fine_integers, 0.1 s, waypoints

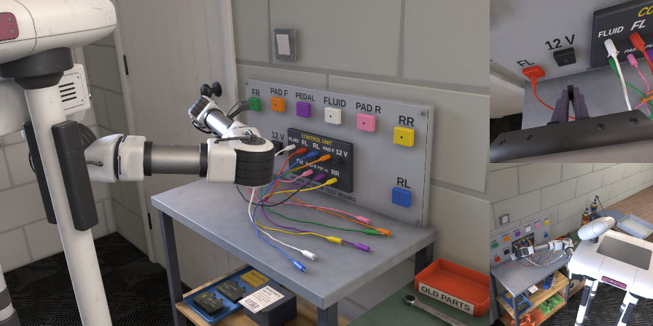R 822 -70 105, 66 -24 -71, -34 -94 0, 11. Camera -344 -784 572, 79 51 -34, 52 -85 -7
82158,-6970,10527,27515,-4922,11260,1092

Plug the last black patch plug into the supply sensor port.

82380,-7146,10486,27467,-5011,11264,0
